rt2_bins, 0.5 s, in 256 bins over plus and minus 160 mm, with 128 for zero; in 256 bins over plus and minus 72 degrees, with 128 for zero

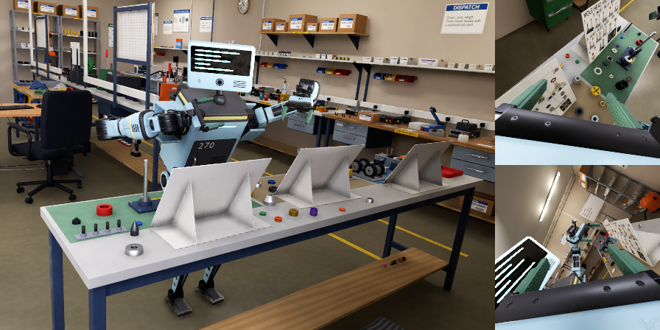R 447 -232 1218, 13 97 21, 65 8 -76, 110. L 507 170 1189, 34 -60 -73, -87 -50 1, 110. Base. Camera 1844 -1165 1438, -75 61 -25, 61 79 9

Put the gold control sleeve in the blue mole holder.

0 127 167 88 88 114 140 0 128 128 128 128 128 128 0 128 128 128
